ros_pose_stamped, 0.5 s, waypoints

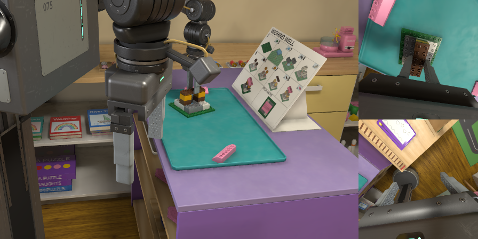R 450 -370 1150, 0 0 -100, 0 -100 0, 110. L 318 558 866, 0 0 -100, 77 -64 0, 31. Base. Camera 610 -820 1437, -21 87 -45, 96 26 5
right_pose: {position: {x: 0.4499, y: -0.3698, z: 1.1502}, orientation: {x: -1.000, y: 0.000, z: 0.000, w: 0.001}}
right_gripper: {position: 0.1100}
left_pose: {position: {x: 0.3185, y: 0.5584, z: 0.8657}, orientation: {x: 0.906, y: 0.422, z: 0.000, w: 0.001}}
left_gripper: {position: 0.0308}
base: {forward: 0.0000, left: 0.0000, turn_left: 0.000}

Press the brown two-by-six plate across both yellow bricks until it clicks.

right_pose: {position: {x: 0.4508, y: -0.3677, z: 1.1503}, orientation: {x: -1.000, y: 0.000, z: 0.000, w: 0.000}}
left_pose: {position: {x: 0.3178, y: 0.5590, z: 0.8554}, orientation: {x: 0.907, y: 0.422, z: -0.001, w: 0.001}}
left_gripper: {position: 0.0225}
